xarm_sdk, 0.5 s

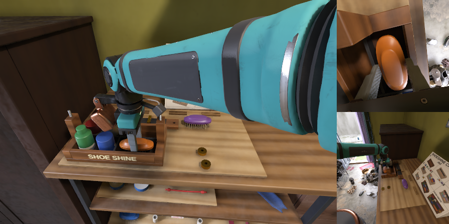R 424 614 873, 0 0 -100, -95 -30 0, 44. Camera 98 366 1245, 77 32 -55, 38 -92 -1
arm.set_servo_cartesian([424.1, 613.9, 872.6, 180.0, 0.0, -72.4])
arm.set_gripper_position(344)

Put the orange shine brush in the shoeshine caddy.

arm.set_servo_cartesian([424.0, 613.7, 870.5, 180.4, 0.0, -72.4])
arm.set_gripper_position(421)
